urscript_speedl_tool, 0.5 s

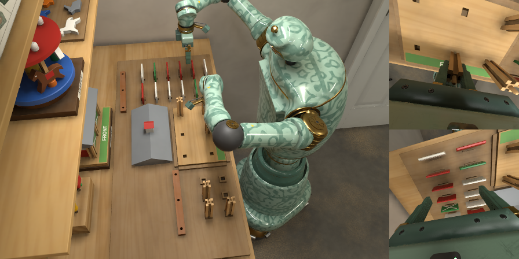R -38 996 1182, 0 100 0, 11 0 -99, 110. L 56 1092 864, -1 100 -1, -11 1 99, 25. Base. Camera 1193, 0 80 60, 100 0 0

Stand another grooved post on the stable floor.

speedl(in_tool([0.000, 0.000, 0.000, 0.00, 0.00, 0.00]), a=5) # right
rq_move(0) # right
speedl(in_tool([0.000, 0.000, 0.003, 0.00, 0.00, 0.00]), a=5) # left
rq_move(147) # left
set_base([0.000, 0.000, 0.000])
